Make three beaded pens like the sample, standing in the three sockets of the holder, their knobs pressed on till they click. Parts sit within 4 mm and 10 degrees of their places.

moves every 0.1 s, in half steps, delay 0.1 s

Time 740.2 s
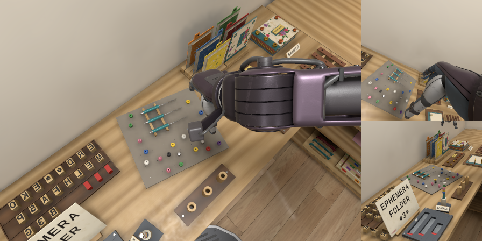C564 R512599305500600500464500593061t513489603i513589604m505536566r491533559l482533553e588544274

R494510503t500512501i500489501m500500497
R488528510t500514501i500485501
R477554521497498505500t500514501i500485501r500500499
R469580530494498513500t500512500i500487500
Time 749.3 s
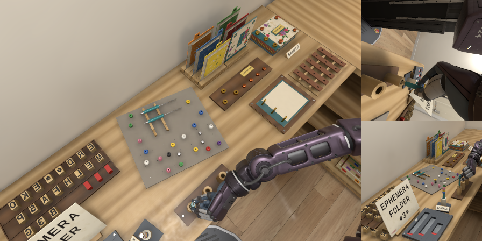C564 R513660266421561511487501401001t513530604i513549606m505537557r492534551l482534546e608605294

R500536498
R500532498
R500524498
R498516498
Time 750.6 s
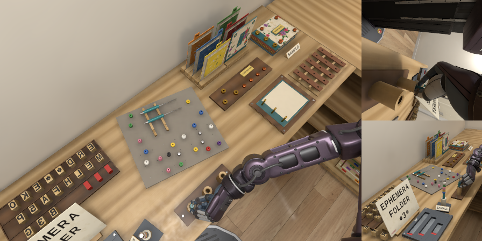C564 R513668266421561511487501401004t513527605i513550606m505537557r492534551l482534546e607610294

Rt500492500i500509500m500499503r500499502
Rm500499503r500499503l500500502
Ri500501500m500500503r500500502
Rr500500502
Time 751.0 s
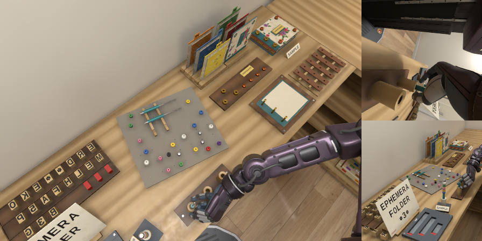C564 R513668266421561511487501401017t513519605i513560606m505536561r492534554l482534548e607610294

Rl500500501
Rl500500501
R502494498
R510478498
R520458498500502500500
R530436507493510495500l500499501
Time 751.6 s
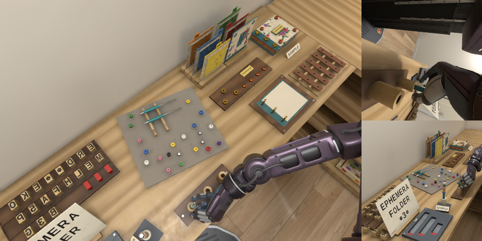C564 R514665266421561511487501401017t513518605i513560606m505537562r492534555l482534549e610607293

R535422522486518488500
R527430546480528481500
R513448569475534476500
R499470582473538475500
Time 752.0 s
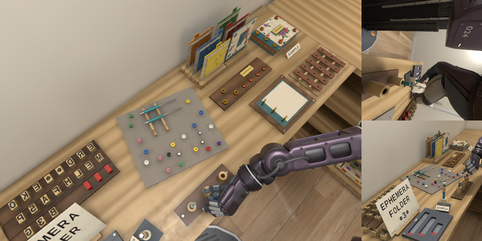C564 R521652273429569516472493404017t513518605i513560606m505537562r492534555l482533550e618598287

R492486585470540473500
R488498586470542473500
R487504584470542473500
R487510582470542471500
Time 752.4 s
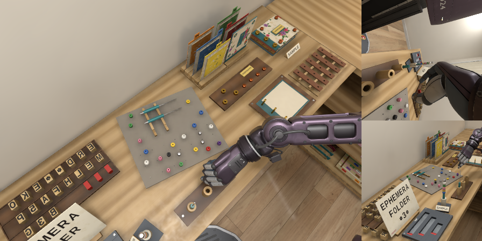C564 R520650290448584516445482419017t513518605i513560606m505537562r492534555l482533550e613593290

R487514580470544471500
R485518580470544471500
R485522580470544471500e442478525
R486526578470542471500e438488526
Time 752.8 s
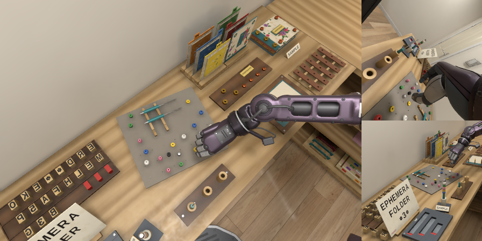C564 R518653307470595508420480444017t513518605i513560606m505537562r492534555l482533550e602589295

R486530578472542473500e439502524
R486538578472542473500e435520524
R486546578473540475500e435534523
R489558571475536476500e435548521
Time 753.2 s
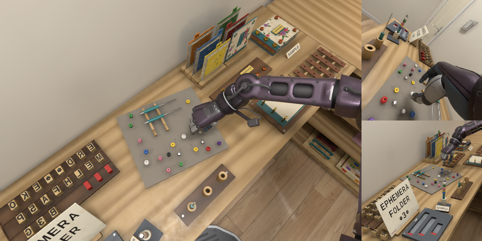C564 R517660323490599493404488473017t513518605i513560606m505537562r492534555l482533550e589592300

R491568559479532477500
R493566538485524485500
R496554519492514489500
R499530504
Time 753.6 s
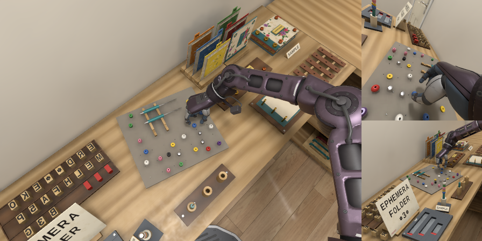C564 R515673333500598480400499494017t513518605i513560606m505537562r492534555l482533550e578602303

R500510498
hold
R500500498
R500500498500500500500
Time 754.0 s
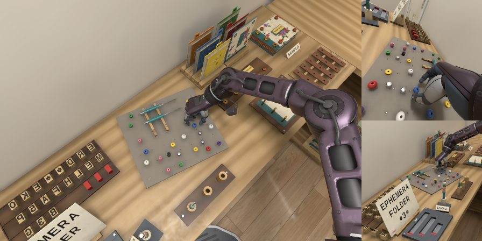C564 R515676333501598479400500495017t513518605i513560606m505537562r492534555l482533550e578603303

hold
hold
R498498498
hold
hold
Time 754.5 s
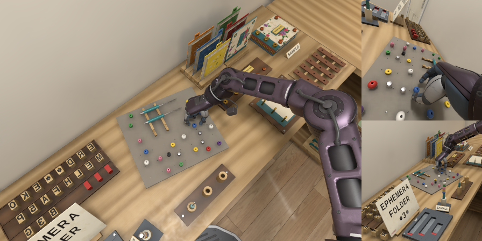C564 R515676333501598479400500495017t513518605i513560606m505537562r492534555l482533550e577603303

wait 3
R500496498
hold
R499498496
hold
hold
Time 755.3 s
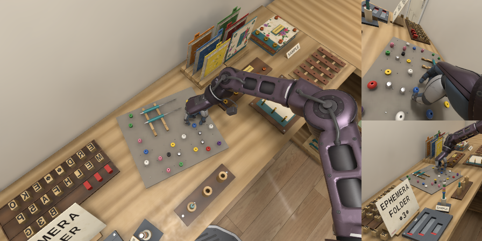C564 R515676333501598479400500495017t513518605i513560606m505537562r492534555l482533550e577603303

R500498498
R500506498
R500522498
R500526498
R498516498
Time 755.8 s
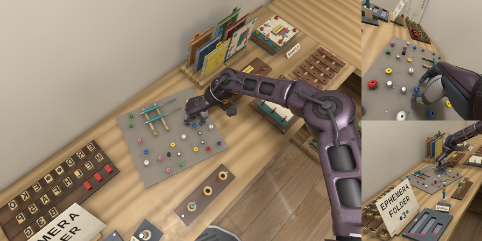C564 R515678333501598479400500495017t513518605i513560606m505537562r492534555l482533550e577605303

hold
hold
Rt500507500i500493500
Rt500505500i500494500
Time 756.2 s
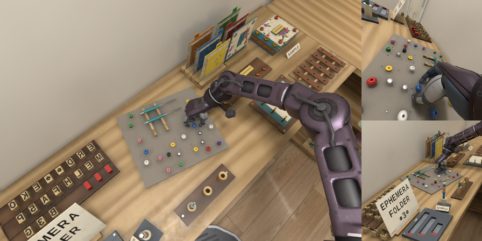C564 R515679333501598479400500495016t513519605i513559606m505537562r492534555l482533550e576606303

R500496498t500506499i500493498m500500499r500500499l501500499
R501478494t500506499i501492498m500500497r500500498l501500498
R499454484r500500497
R491436455500490500500i500497500m500500497l500500498e530454496
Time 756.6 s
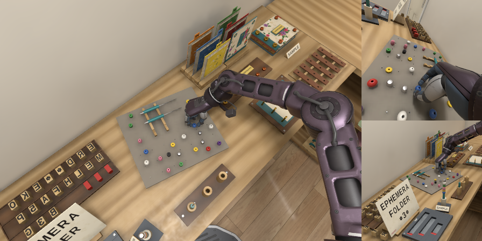C564 R515676332501598479400500495004t513527604i514550604m505537559r492534553l483533548e578602303

R484428428500478500500t499502500i499499501m500500503r500500502l500500502e529450494
R481432410500468500500t500502501i500499501l500500502
R482438404500462500500t500503501
R481444402498456500500t500503499i500496499m500500501
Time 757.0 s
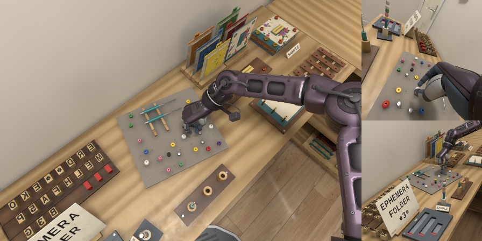C564 R512662316505598480403500476000t513529605i514548605m505537562r492533555l482533550e583592302

R481446402498454500500t500501500i500499500
R483448399498452500500
R483450401500454500500
R485450399500454500500i500501500
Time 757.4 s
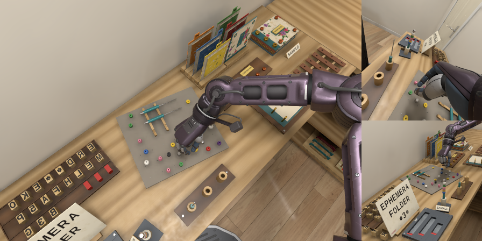C564 R509652297511598483416500446000t513530605i514547605m505537562r492534555l482533550e580584301

R486452397498456498500
R490456394498460498500
R496462395500466500500
R506476413500476500500
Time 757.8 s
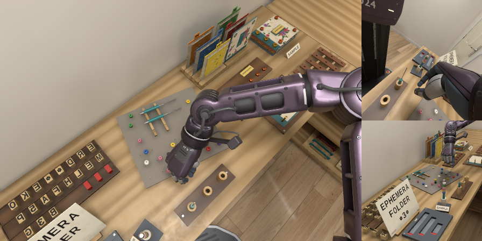C564 R507643276516598487434501425000t513530605i514548605m505537562r492534555l482533550e575577299

R510488437498486500500
R510496466498494500500
hold
hold
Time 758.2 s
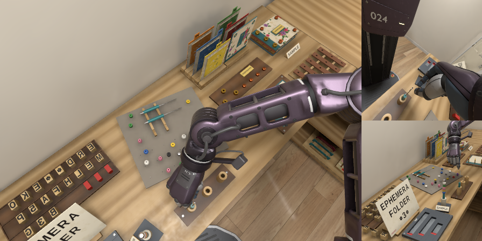C564 R509641268516598488439500421000t513530605i514548605m505537562r492534555l482533550e575575298

hold
hold
hold
R499508518t500489500i499512500
R502518540500504500500
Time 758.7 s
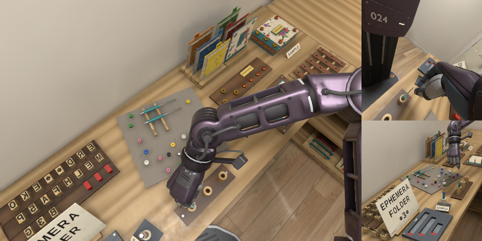C564 R509642269516598487439500421003t513528605i513550605m506537562r492534555l482533550e575575298

R505528568500514500500
R508536586500524500500
R508540596500534500500i500501500
R508542596502538498500
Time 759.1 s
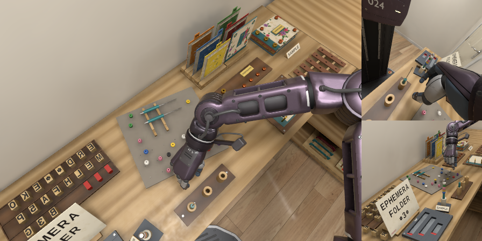C564 R511649285514598484428499431016t513520605i513560605m506537562r492534555l482533550e580582300

R508542596502542500500
R507542592502544500500
R509542590502546500500
R509542590502546500500
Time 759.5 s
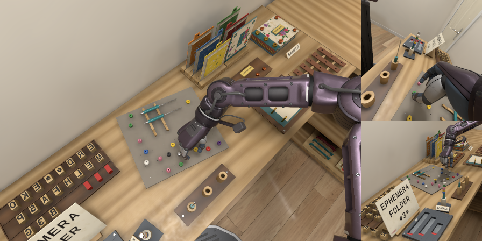C564 R513657305509598481411500455017t513519605i513560605m506537562r492534555l482533550e583589301

R509544592502544500500
R507548592502542500500
R507550588502538500500
R505552582502534500500
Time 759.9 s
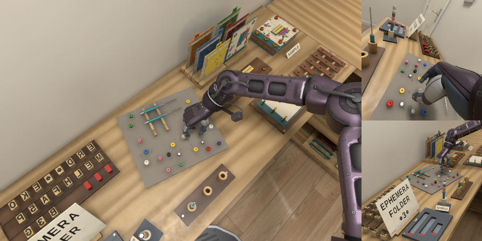C564 R515667324504598479401500483017t513519605i513560605m506537562r492534555l482533550e582597302

R504550562502524500500
R501542538502514500500
R499524516
hold
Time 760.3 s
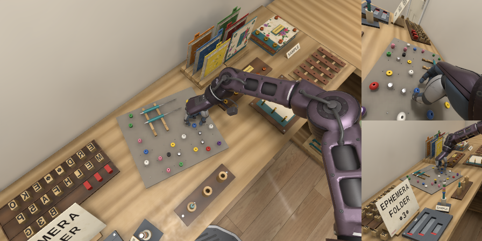C564 R515676333501598479400500495017t513519605i513560605m506537562r492534555l482533550e579604303

R500498498
hold
hold
R498514498
R498526498
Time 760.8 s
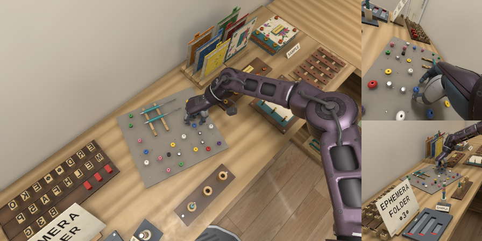C564 R515676334501598479400500495017t513519605i513560605m506537562r492534555l482533550e578605303

R498524498
hold
hold
hold
Rt500512500i501488500
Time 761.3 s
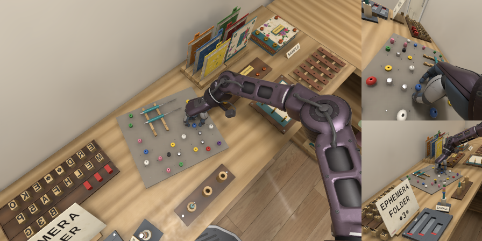C564 R515680334501598479400500495017t513519605i513560605m506537562r492534555l482533550e578607303

hold
Rt500506499i500497499
Rt500509498i500495499m500500498r500501498l500500499
Ri500496499m500500497r500500498l500500498
